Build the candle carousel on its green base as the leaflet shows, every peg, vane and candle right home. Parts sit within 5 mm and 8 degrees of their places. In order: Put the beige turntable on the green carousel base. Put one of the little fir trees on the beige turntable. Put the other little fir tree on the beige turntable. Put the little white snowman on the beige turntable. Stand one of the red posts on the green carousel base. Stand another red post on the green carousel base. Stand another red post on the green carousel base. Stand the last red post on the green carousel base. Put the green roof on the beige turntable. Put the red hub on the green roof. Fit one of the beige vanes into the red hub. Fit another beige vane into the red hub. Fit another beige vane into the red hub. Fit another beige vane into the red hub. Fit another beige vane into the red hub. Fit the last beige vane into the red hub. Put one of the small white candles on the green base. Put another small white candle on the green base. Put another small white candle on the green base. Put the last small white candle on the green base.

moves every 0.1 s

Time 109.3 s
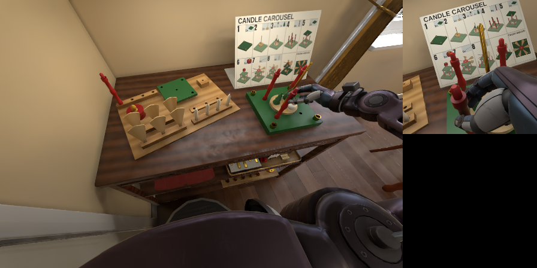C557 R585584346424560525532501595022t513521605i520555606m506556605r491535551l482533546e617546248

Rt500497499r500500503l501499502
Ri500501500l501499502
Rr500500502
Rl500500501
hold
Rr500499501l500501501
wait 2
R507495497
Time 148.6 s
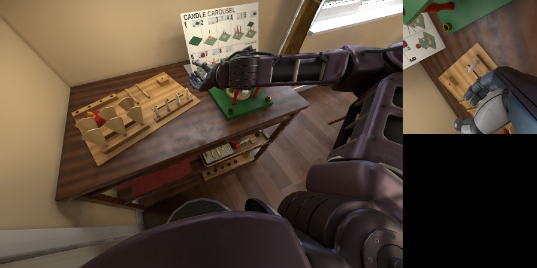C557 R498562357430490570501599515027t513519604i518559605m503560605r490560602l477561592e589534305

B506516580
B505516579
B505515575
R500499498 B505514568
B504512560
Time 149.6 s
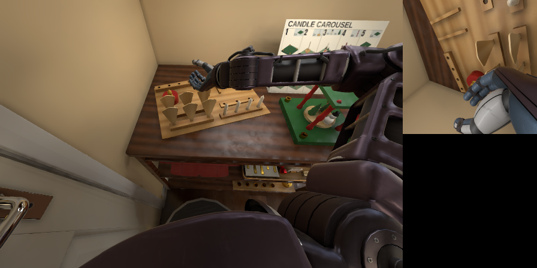C557 R498562357430490571501599515027t513519604i518559605m503560605r490560602l477561592e590534305

hold
hold
hold
Rt500499500i500502500m500501500r500502500l500502500
R499499499497503502500t500487500i500514500m500513500r500513500l500513500
R499498499494505503500t500475500i500525500m500521501r500524501l499520497
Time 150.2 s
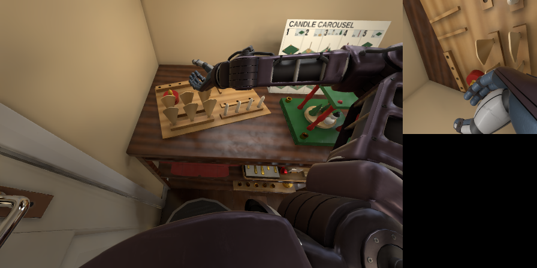C557 R498562357431490571501599514034t513516605i518563605m503563606r489563602l477566592e589534305

R498498498491507505500t500473499i500524500m500526500r500524501l500519495
R498498498490509506500m500519499r500517500l500512495
R498499499489510506500i500507498r500509499l500507497
R498499499489510506500i500503499r500504499
R497499499489510507500l500503499
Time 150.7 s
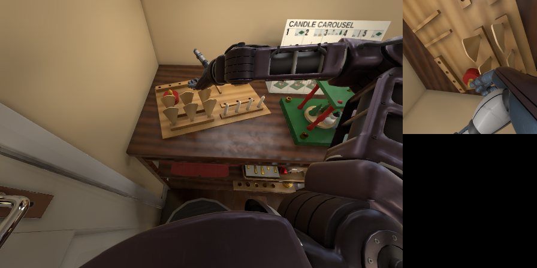C557 R498561357443497582492600497080t512490603i518588604m503589605r489590602l476587586e586532307

R497499499489510507500
R497499500488510507500
R497499500488510507500
R496499500488511507500
R496500500488512507500
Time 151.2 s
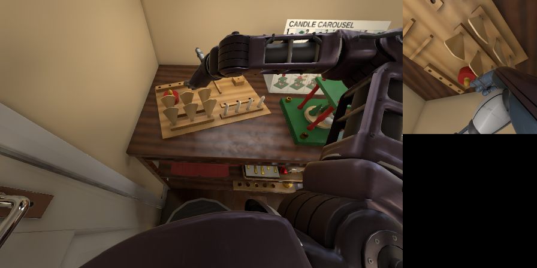C557 R497562358458509590477595480080t513490603i518589604m503590605r489590602l477586587e583531309

R495500501487512508500
R495501501487512508500
R494501502486512508500
R494501502486513509500
R493502502485515510500
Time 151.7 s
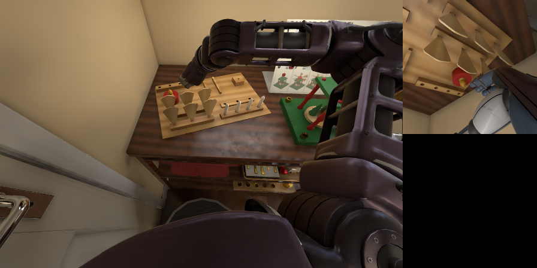C557 R496563359475526593459584466080t513490603i518589604m503590605r489590602l477586587e578530312

R492503503484516510500
R491503504483517511500
R490505505483517511500
R489506505482519512500e485501507
R488507507481520512500e484501507
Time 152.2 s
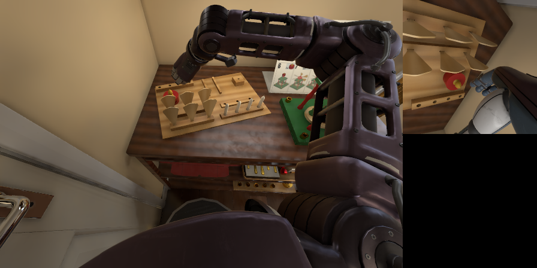C557 R492566361495550587433563460080t513490603i518589604m503590605r489590602l477586587e571531316

R486508508481521513500
R485510508481521513500
R484512509481521513500
R483513510482522513500
R482515511482522513500
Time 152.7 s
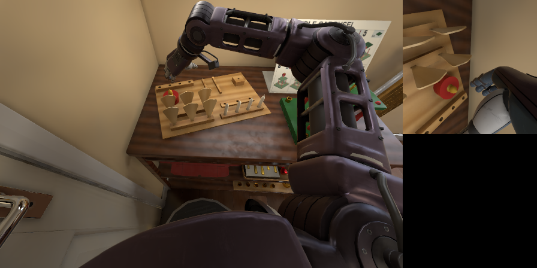C557 R486572366509576564409533474080t513490603i518589604m503590605r489590602l477586587e562534320

R482516511483522512500
R481518511483523512500
R480520512483523512500
R479523513483524512500e477513505
R478525513483524511500
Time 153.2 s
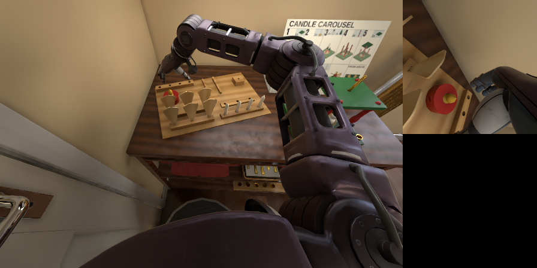C557 R476582371511594533401509506080t513490603i518589604m503590605r489590602l477586587e551541323

R479526513485524510500
R480528512485523510500
R483527511487521509500
R487525509489518507500
R491520506493514505500
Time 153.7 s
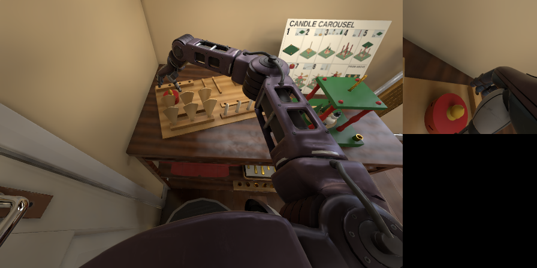C557 R467596376503600505409500542080t513490603i518589604m503590605r489590602l477586587e540550324

R494516503495510503500
R497509500497506502500
hold
hold
hold
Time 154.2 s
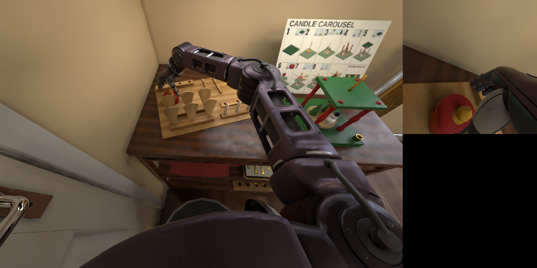C557 R466600377500600500414500551080t513490603i518589604m503590605r489590602l477586587e538553324

hold
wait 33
R500509499501502500500
R500518499501503500500t500509501i500493501m500495500r500495500l500496502
R500522499501503499500i500492501
R499519499t500508501i500493501m500494500r500495500l500495502
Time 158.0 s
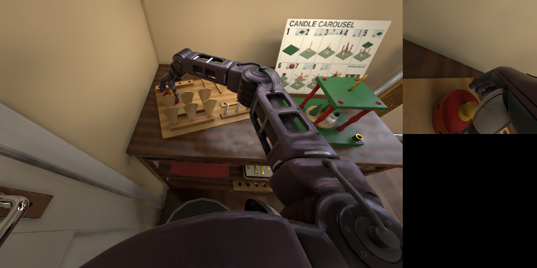C557 R466606377500600501415500553075t513496604i518583605m503586605r489586602l477582589e538555324

R499511499t500505500i500495500m500495500r500495500l499495502
Rt500501500i500495500m500494500r500495500l499495502
Ri500495500m500495500r500495500l499495501
R500500499i500501500m500495500r500495500l500496500
Rm500499500r500495500l500497500
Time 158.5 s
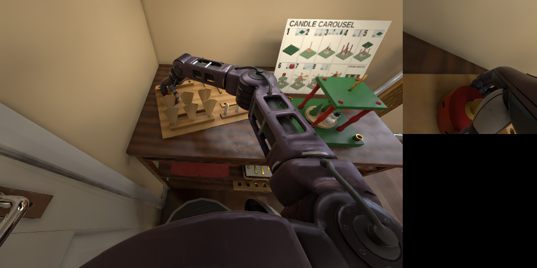C557 R466609377501600501416500554069t513497604i518578605m503579605r490579602l477571593e537557323

Rt500508501i500496500r500494500l500504499
Rt500513501i500492500m500498500
R499498499t500517501i500491501m500496501
R499492499
R499484499m500495500e503489500
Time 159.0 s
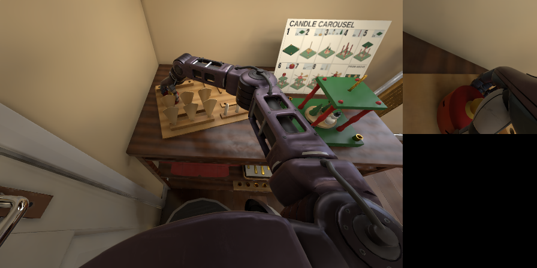C557 R466608377501600501416500553066t513500605i518578605m503580606r489575602l477575592e537556323

R500476498i499491500e503484502
R500470498
R499464499
R499460499
R499465499
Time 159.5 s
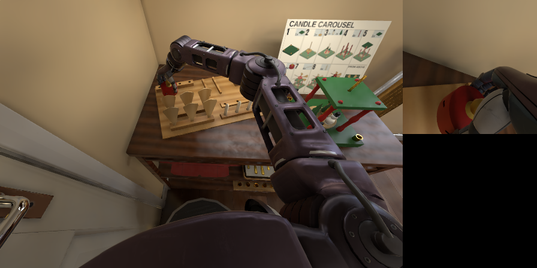C557 R466594377500600501416500554066t513500605i518578605m503579605r489575602l477575592e539548324

R499474499
R499486499
hold
hold
hold
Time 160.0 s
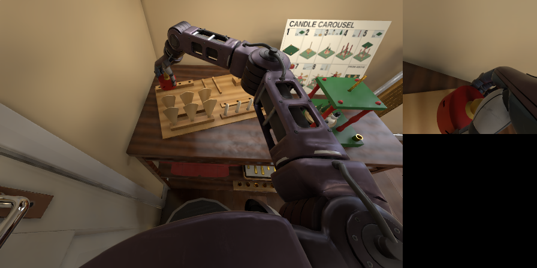C557 R466587377501600501416500554066t513500605i518578605m503579605r489575602l477575592e539545324

B500500497
B500500487
B500500472
Rt499515500 B500500457
B499500445
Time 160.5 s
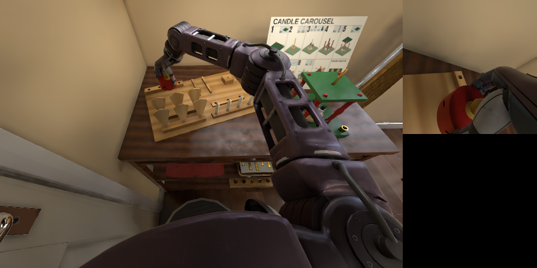C557 R466587377501600501416500554066t513500605i518578605m503579605r489575602l477575592e537545325

B499500436
B499501429
B500501426
B500500425
B500500428
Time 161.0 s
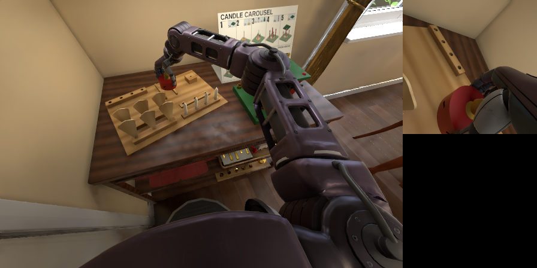C557 R466587377501600501416500554066t512500604i518577605m503579605r489575602l477575592e536545325

R500499499 B499500434
B499500444
B500500457
B500500470
B500500484
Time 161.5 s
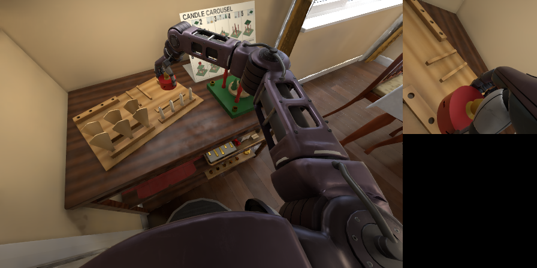C557 R466587377500600501416500553066t512500604i518577605m503579605r489575602l477575592e538545324

hold
hold
hold
hold
R503492503
R508485509499502501500
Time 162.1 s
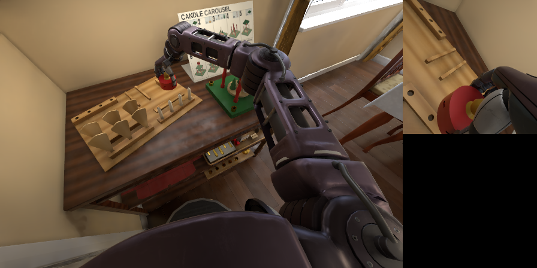C557 R467586377501600501416500554066t512500604i518577605m503579605r489575602l477575592e539545324

R518476515496507502500
R529471518493513503500
R539467518493518502500
R545466516496522501500
R547468512499525499500
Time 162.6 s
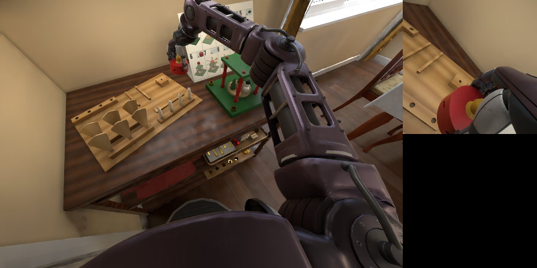C557 R482572386496600493430502572066t512500604i518577605m503579605r489575602l477575592e544538323

R549470509501526498500e533477493
R550471507502526497500e532477491
R551471506503525496500e529478490
R551473505504523495500e526481489
R552474504504521496500e526485489
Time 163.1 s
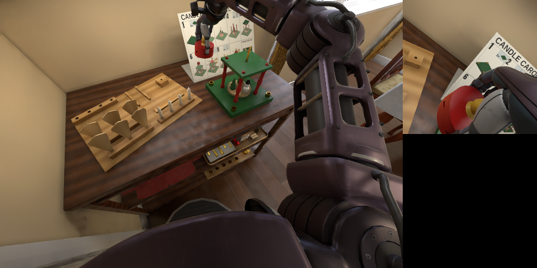C557 R507558390499600498467501594066t512500604i518577605m503579605r489575602l477575592e559528319

R553476502503515497500e527488488
R554478501501509498500e527487486
R555481500e526489486
R555484500500501499500e526494486
R551491499
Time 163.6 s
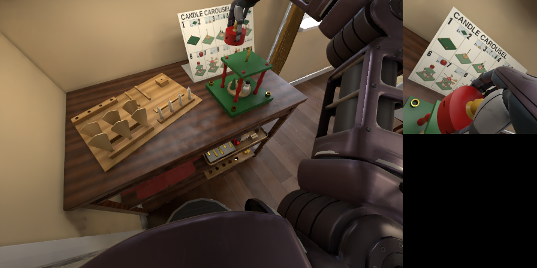C557 R534548391502600501482500598066t512500604i518577605m503579605r489575602l477575592e573522313

R543499499
R529507498
R516511498
R505509498
hold
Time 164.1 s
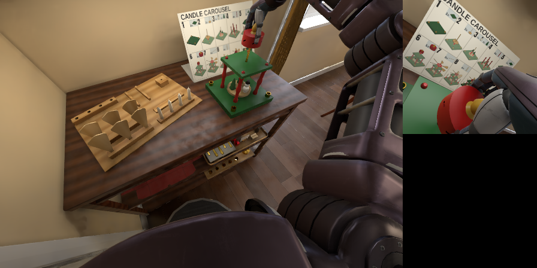C557 R548552391502600501482500598066t512500604i518577605m503579605r489575602l477575592e580525309

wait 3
R500498499
hold
hold
R499498498
hold
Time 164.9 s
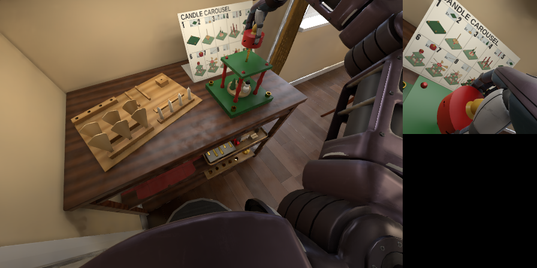C557 R548551391502600501482500598066t512500604i518577605m503579605r489575602l477575592e580525309

Rt501515501
hold
R499500499
R499502499
R499505499
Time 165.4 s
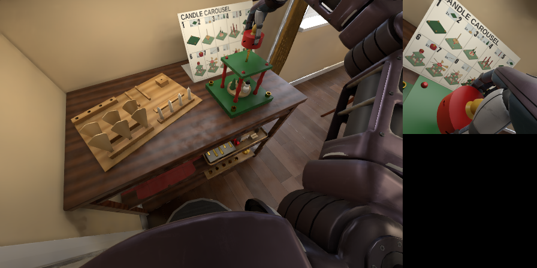C557 R548552391502600501482500598066t513500605i518577605m503579605r489575602l477575592e580526309

R499506499
R499507499
R499508499
R499508498
R499508498
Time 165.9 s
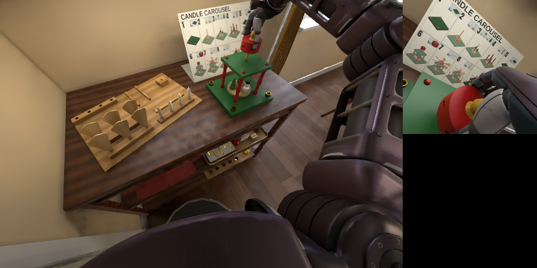C557 R548556391502600501482500598066t513500605i518577605m503579605r489575602l477575592e581528309

R499508499
R500508499
R500507499
hold
hold
Rt500511501i500494501m500497500r501498500
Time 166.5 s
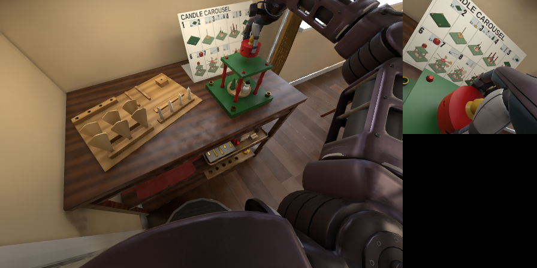C557 R548559391502600501482500598066t513500605i518577605m503579605r489575602l477575592e582529309

R499500499t500504500i500498500m500499500r500499500
Rt500499500i500501500m500501500r500501500l500501500
Rt500497500i500503500m500503500r500504500l500503499
Rt500495500i500505500m500505500r500506500l500505498
Rt500492499i500509500m500510500r500512500l500511495
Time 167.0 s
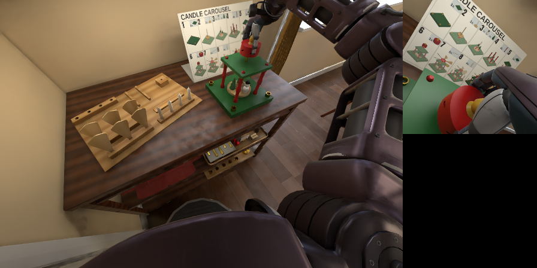C557 R548560391502600501482500598073t513496605i518581605m503582605r489579602l477577591e582529309

hold
Ri500505499r500507500l499508496
Rm501501500r500504500l499504498
hold
hold
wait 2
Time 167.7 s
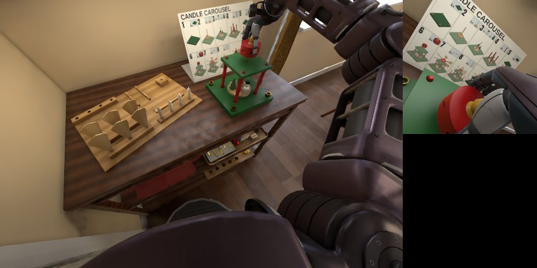C557 R548560391502600501482500598080t513489603i518589604m504590605r489591602l477588586e582529309

hold
hold
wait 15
R499489499
R499478499t500509501i500493501m500494500r500494500l500496502
R499468498t500516501i500484501m500488500r500488500l500491505e493484499
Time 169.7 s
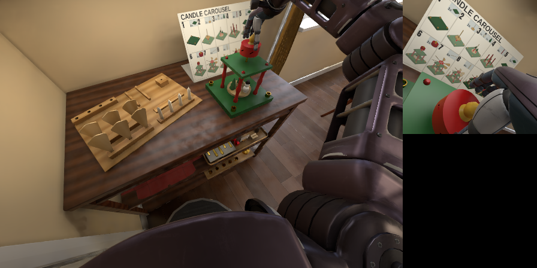C557 R548555391502600501482500598078t513494604i518584605m504586605r489587602l477585587e581528309

R496467497501499501500t500515501i500485501m500488500r500489500
R481476493503494504500t500512500i500488500m500488500r500489500l500493503
R464491487505489508500t500512500i500488500m500488500r500489500l500492502
R449504481505487510500t500513500i500488500m500488500r500489500l500484501
R442512477503487511500t500512500i500489500m500488500r500488500
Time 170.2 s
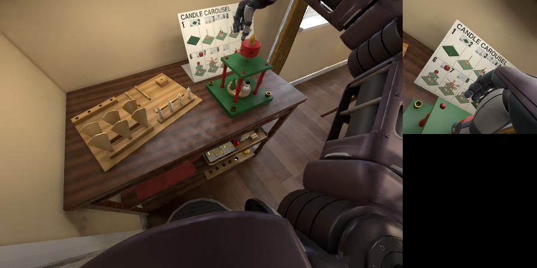C557 R533548386491599506469491595037t513515605i518563605m504567605r489569602l477567592e581526309

R438516474501487511500t500503500i500495500m500489500r500488500l500489500e501509502
R437519473500487511500t500502500i500496500m500495500r500495500e497510505
R439520472499488511500m500500499r500495500e493508507
R439521470497488511500t500506499i500496499m500500499
R441521469496489511500t500501500i500499500m500499500
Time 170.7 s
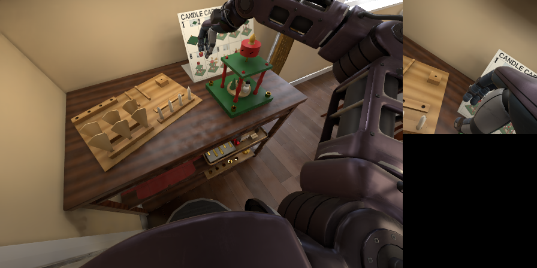C557 R502558373473596501452486586024t513521604i518556605m504560605r489558602l477560592e579530311

R442522468495488511500t500506499i500497499m500497500
R442522467494488511500t500501500i500501500m500501500
R443522466493488511500t500499500i500502500m500499500e479516513
R444523465492488511500t500498500e478515512
R446523464491488511500
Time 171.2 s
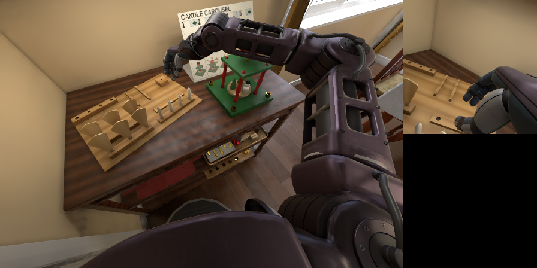C557 R474569356457589483438485577024t513521604i518558605m504558605r489558602l477560592e570537318

R448523462489487511500
R449522461488487511500
R452521462487487511500
R458520465487488510500
R469516471491491508500
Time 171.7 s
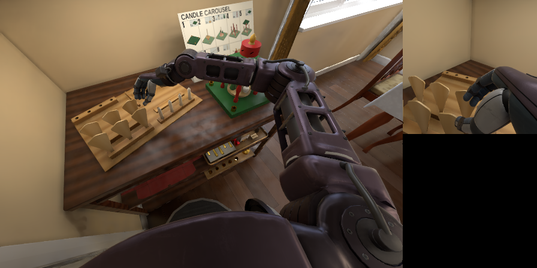C557 R450579337449574455425487565024t513521604i518558605m504558605r489558602l477560592e556551322

R479511479495495505500e487514501
R489505488498498502500e492503501
R495502494
hold
hold
hold
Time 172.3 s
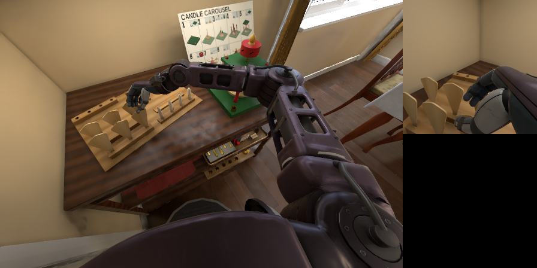C557 R446581333448571452423487563024t513521604i518558605m504558605r489558602l477560592e552555323

hold
hold
R500500500
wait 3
R497506501498500498500
R495513502497501496500
